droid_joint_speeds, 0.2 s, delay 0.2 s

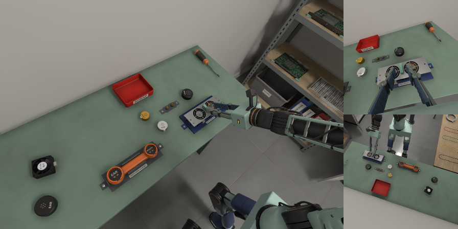R joints -57 6 -93 142 -73 -27 -124, 470 -178 90, 75 -9 -66, -12 -99 0, 36. Torso joints 254. Base. Camera 366 335 722, 27 -47 -84, -71 -68 15

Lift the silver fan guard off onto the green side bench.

[0.59, 0.61, 0.48, -0.08, 0.21, -0.53, 0.09, 0.74, 0.000, 0.000, 0.000, 0.00]
